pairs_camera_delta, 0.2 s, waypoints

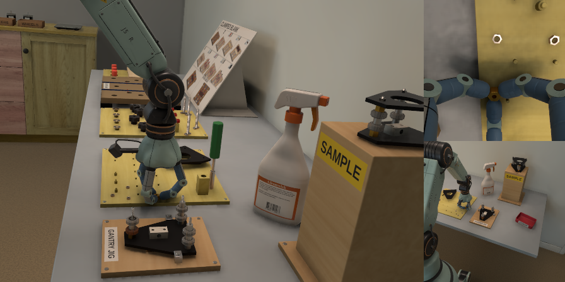R -122 127 902, -10 93 34, 27 -31 91, 13, tips 0 -15 132, 12 7 132, -13 7 132. Base. Camera 440, 10 -93 -34

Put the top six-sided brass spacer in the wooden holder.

rotation rx=+0.0 ry=-0.1 rz=-0.2 grip=+5 thumb thumb_x=+0 thumb_y=-2 thumb_z=+0 index index_x=+1 index_y=+1 index_z=+0 middle middle_x=-2 middle_y=+1 middle_z=+0 | base forward=+0 left=+0 turn_left=+0.0
